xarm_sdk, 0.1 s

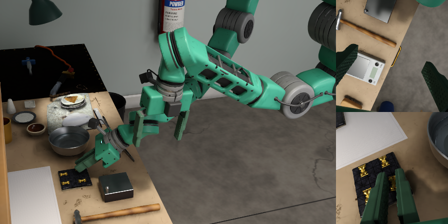R 655 62 22, 77 -17 -61, -22 -98 0, 13. L 480 248 219, 10 -10 -99, -99 -13 -9, 104. Base. Camera 807 1116 839, -32 -80 -51, -94 34 6
right.set_servo_cartesian([655.2, 62.2, 22.0, 179.7, -52.1, -12.5])
right.set_gripper_position(103)
left.set_servo_cartesian([479.9, 248.4, 218.8, -174.9, -6.2, -83.1])
left.set_gripper_position(850)
base.move(0.0, 0.0, 0.0)

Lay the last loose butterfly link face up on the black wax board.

right.set_servo_cartesian([657.4, 60.9, 16.0, 179.8, -52.1, -12.4])
right.set_gripper_position(4)
left.set_servo_cartesian([479.7, 248.4, 218.6, -174.9, -6.2, -83.1])
base.move(-0.1, 0.0, 0.0)
